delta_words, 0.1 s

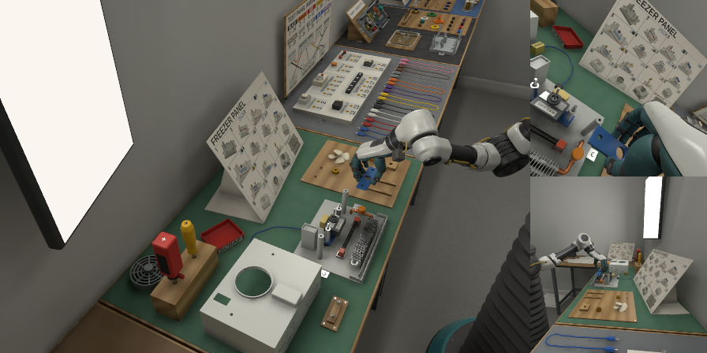R 258 805 937, -1 100 0, -88 -1 48, 25, tips 16 26 124, 21 65 126, 5 66 125, -13 64 121, -28 62 109. Base. Camera 927, -2 64 76, 100 3 0

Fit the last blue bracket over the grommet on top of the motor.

R left 42 up 8 near 47 tipaway 0 close 15t502520493i500487496m500494497r500500500l500501500 B500500500
